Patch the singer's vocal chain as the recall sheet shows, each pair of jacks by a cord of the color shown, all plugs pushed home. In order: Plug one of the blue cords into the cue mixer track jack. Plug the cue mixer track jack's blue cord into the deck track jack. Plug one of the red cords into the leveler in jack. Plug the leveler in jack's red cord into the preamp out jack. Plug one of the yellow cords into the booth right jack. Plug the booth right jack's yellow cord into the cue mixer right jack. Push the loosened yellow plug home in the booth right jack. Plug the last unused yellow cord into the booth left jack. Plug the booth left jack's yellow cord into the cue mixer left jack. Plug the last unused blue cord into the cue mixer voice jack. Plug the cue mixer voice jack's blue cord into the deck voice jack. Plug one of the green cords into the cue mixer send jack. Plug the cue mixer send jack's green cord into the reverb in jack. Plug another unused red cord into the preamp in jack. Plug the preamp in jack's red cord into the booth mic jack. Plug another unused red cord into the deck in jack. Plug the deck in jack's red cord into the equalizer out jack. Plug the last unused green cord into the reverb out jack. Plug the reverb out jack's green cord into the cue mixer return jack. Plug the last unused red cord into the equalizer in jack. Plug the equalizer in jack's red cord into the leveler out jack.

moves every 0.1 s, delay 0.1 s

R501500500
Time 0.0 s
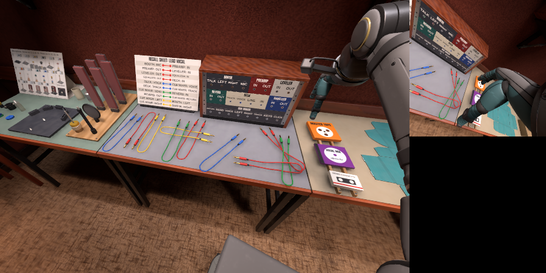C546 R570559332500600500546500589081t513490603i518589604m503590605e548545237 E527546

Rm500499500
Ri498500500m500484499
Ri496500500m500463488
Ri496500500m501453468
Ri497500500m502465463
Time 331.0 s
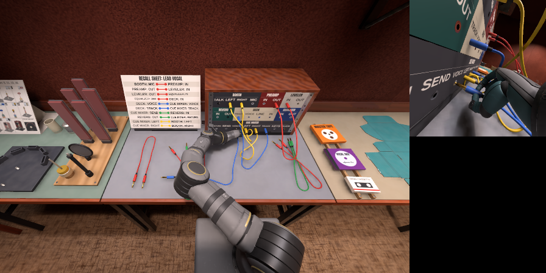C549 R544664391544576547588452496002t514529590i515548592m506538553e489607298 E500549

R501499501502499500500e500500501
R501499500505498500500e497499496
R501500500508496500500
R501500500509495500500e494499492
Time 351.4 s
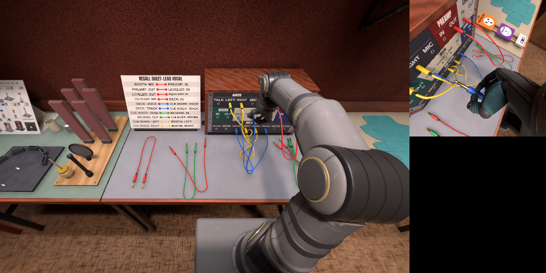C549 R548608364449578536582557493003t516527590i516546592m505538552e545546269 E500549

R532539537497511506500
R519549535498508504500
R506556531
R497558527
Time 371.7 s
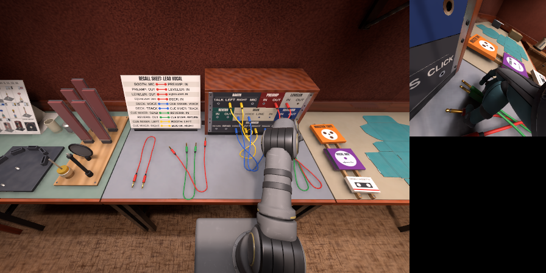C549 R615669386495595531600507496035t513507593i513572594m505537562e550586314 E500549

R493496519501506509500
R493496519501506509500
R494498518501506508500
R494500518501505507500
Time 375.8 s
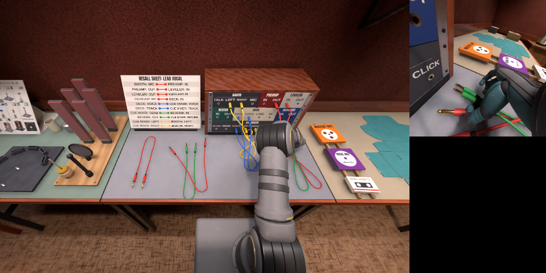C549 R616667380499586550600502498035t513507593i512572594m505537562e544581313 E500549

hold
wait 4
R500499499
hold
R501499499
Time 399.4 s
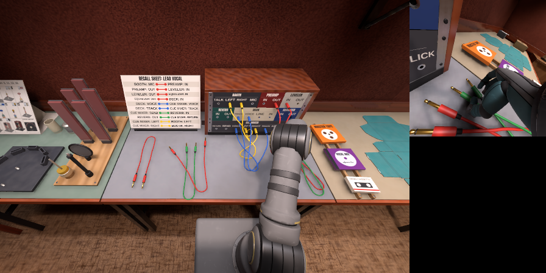C549 R621667377496595532599500513013t514522590i514558591m505536562e553578310 E500549

R500499500
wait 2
R500502501500497500500
R500504502500494500500
R501506503500489500500
R500507503500485501500
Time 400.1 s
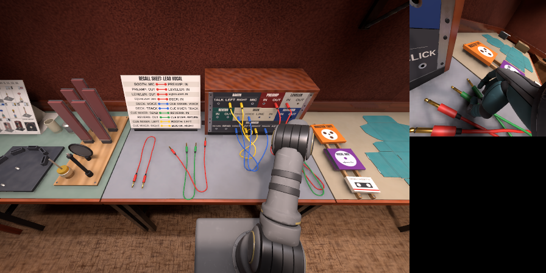C549 R621667377494595532599500517013t514522590i514558591m505536562e554577309 E500549

R501508503500482501500
R501508504500480501500
R501508504500478501500
R501508504500478501500
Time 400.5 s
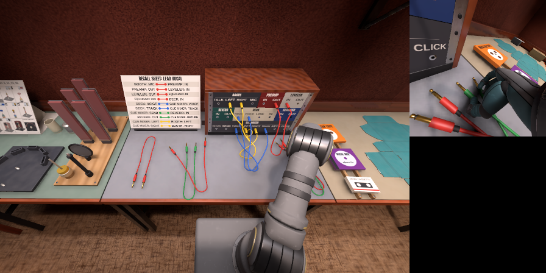C549 R620670378488595529593501536013t514522590i514558591m505536562e562577306 E500549

R501509504500479500500
R501510504500481500500
R500511503500487500500
R500510502
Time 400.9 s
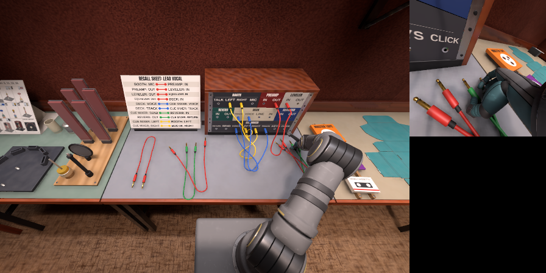C549 R620673379481595525583502556013t514522590i514558591m505536562e575580299 E500549

R499508501
R500506501
hold
hold
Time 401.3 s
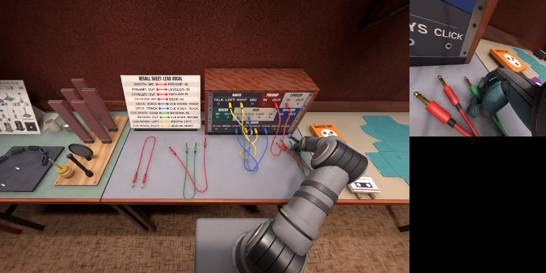C549 R621675380480595525580501559013t514522590i514558591m505536562e579583298 E500549

R499504500500500501500
Ri500500501
hold
Rm500501501
Rt501504500i501495500
hold
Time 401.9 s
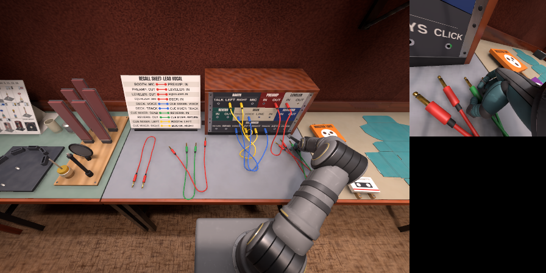C549 R621675380480595525580501560013t514522590i514558592m505536562e579583298 E500549

Rt501504500i501494499
Ri500495500
Rt500502500i500495500
Rt500498500i500499499
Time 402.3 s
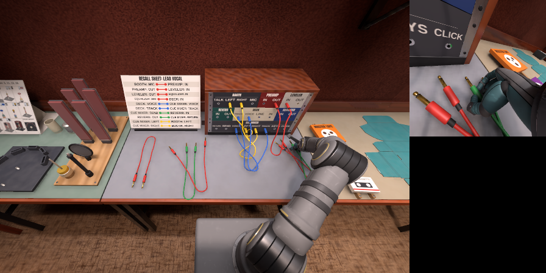C549 R621675380481595525580501560006t515525590i515552592m505537562e579583298 E500549

Rt500503498i501496497m500500499
Rt501508496i502492495m500500497
Rt501509496i502492496
Rt501509496i502491496m500500497
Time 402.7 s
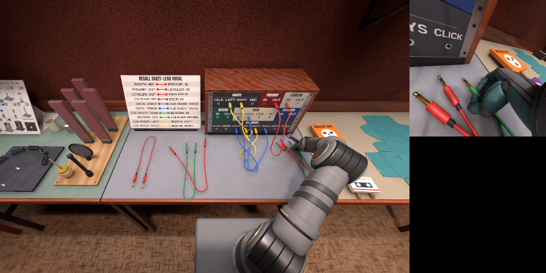C549 R621675380481595525580500560004t515527589i516549590m505537561e579583298 E500549

Rm500500497
Rt501509497i500491496
Rm501500497
Ri500491495
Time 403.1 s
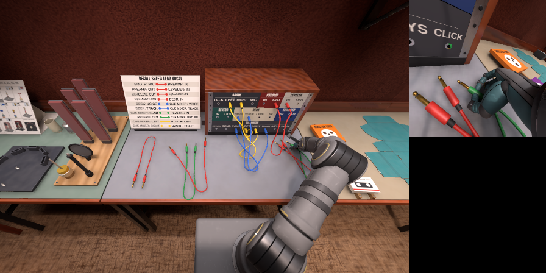C549 R621675380480595525580501560002t515528589i517548591m505537558e579583298 E500549

Rt501510496i502490495m500500497
hold
hold
Rm500501498
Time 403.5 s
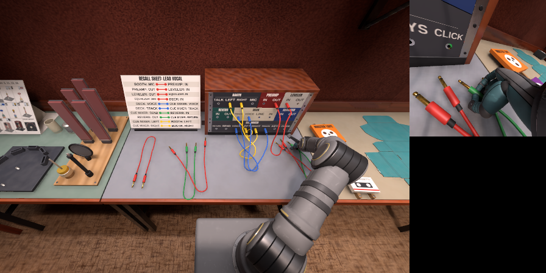C549 R621675380480595525580501560002t515528589i515547591m505537555e579583297 E500549

hold
R499504502502500502500
R497504507507500506500
R496504512512501510500
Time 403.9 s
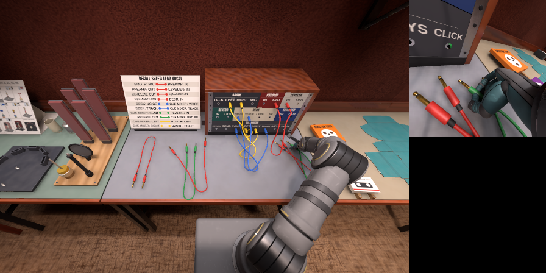C549 R621675380480595526580501560002t515528589i515547591m505538553e580583297 E500549

R496504515515501512500
R497504514517501513500
R498504509518501514500
R498503504518501513500
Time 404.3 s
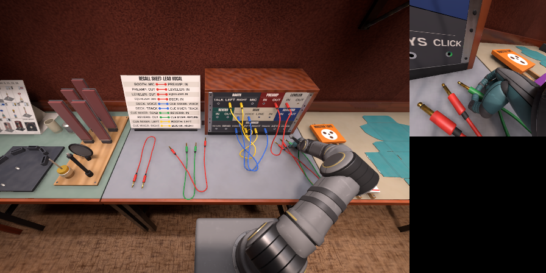C549 R619676384470587539581501559002t515528589i515547591m505538553e587589292 E500549

R499503502515501511500
R499502501511500508500
hold
R499502501
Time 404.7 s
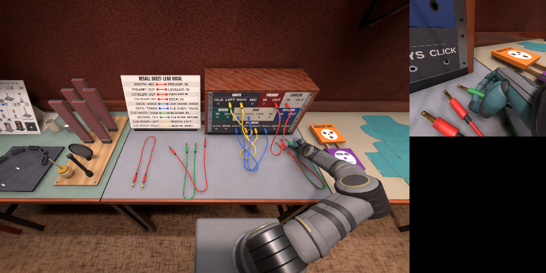C549 R619675386461575554581501559002t515528589i515548592m505538553e596599282 E500549

R499502501
hold
hold
hold
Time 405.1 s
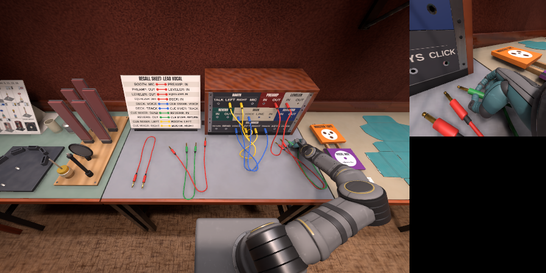C549 R619675386459573555581501559002t515528590i515548592m505538553e597601280 E500549

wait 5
R499500498
R499497495
R500492490
R502485485t502506498i502493495
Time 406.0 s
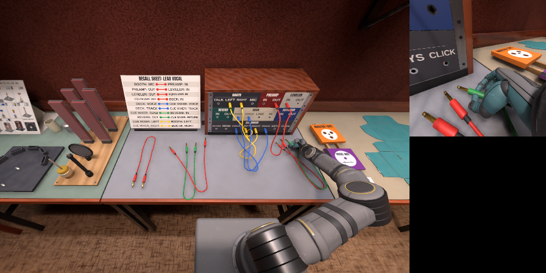C549 R619675385459573555581501559002t514528590i515548592m505538553e597601279 E500549

R507476481502499502500t501503500i501495497
R514467478505499504500
R523460478508497507500t501504499e515523448
R529453478511496509500t502506498i501495497e514538448
